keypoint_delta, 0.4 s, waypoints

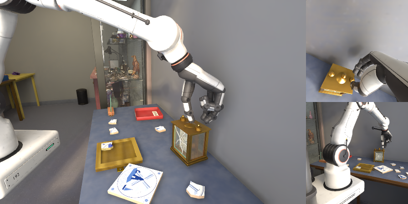R 159 215 513, -1 100 0, 98 1 17, 29, tips 22 41 176, 34 91 178, 9 91 178, -14 57 94, -30 55 85. Base. Camera 398, 0 30 96, 100 1 0

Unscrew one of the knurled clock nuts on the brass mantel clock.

R499529500497501498506501501t500500500i500500500m500500500r500500499l500501499
